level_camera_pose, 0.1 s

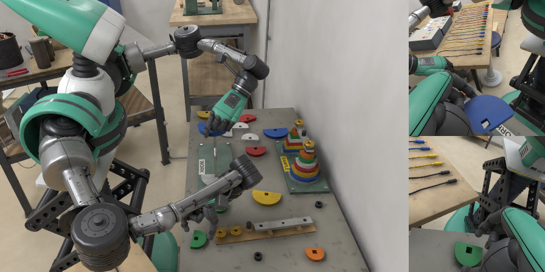R -48 667 554, -9 98 -18, -92 -1 40, 32, tips 15 14 124, 15 79 125, 6 43 75, -10 40 66, -21 39 59. L -4 531 823, -37 91 20, 48 0 88, 35, tips 15 -12 124, 15 -78 125, 6 -45 63, -10 -42 56, -22 -41 51. Base. Camera 1531, -3 56 83, 100 5 0
R488667389491598482408499540032t500500500i500500500m500500500r500500500l500500500 L499633456463591520548500588035t500500500i500500500m500500500r500500500l500500500 B500500500

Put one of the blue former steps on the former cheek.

L500636446460591511528500596019t501485498i501513499l501500501
